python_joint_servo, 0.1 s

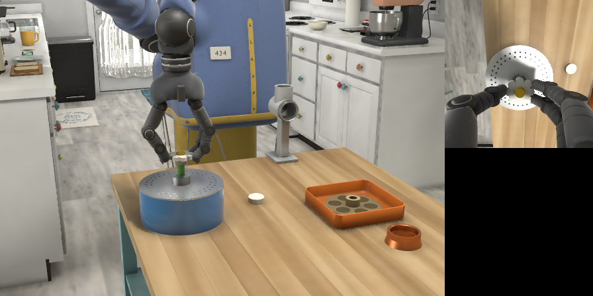R joints 128 38 -129 98 -73 26 53, 802 -318 151, 0 0 -100, 0 100 0, 43, tips 0 -33 176, 15 33 178, -15 33 177. Torso joints 602. Camera 1964 -529 538, -92 24 -31, 26 97 -1
arm.servo_j([2.227, 0.669, -2.247, 1.704, -1.273, 0.456, 0.932])
arm.gripper.move(0.043)
arm.move_thumb(0.000, -0.033, 0.176)
arm.move_index(0.015, 0.033, 0.178)
arm.move_middle(-0.015, 0.033, 0.177)
torso.move(0.602)

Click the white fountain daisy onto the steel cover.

arm.servo_j([2.213, 0.674, -2.246, 1.709, -1.265, 0.442, 0.938])
arm.gripper.move(0.029)
arm.move_thumb(0.000, -0.004, 0.164)
arm.move_index(0.015, 0.009, 0.170)
arm.move_middle(-0.015, 0.009, 0.171)
